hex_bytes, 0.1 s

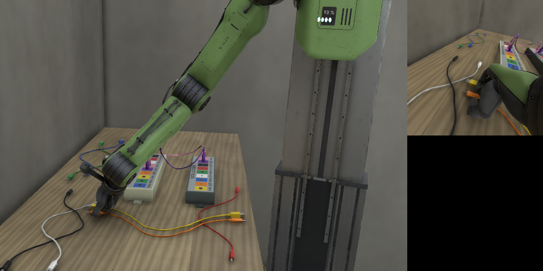R -279 535 1057, -40 92 1, 3 0 100, 14, tips 18 26 106, 17 67 108, 6 44 74, -10 40 66. Base. Camera 543, 1 27 96, 100 -4 0

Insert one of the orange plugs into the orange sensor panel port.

7ED80682A800800800D8E800800800800800800800800800800800800800800800
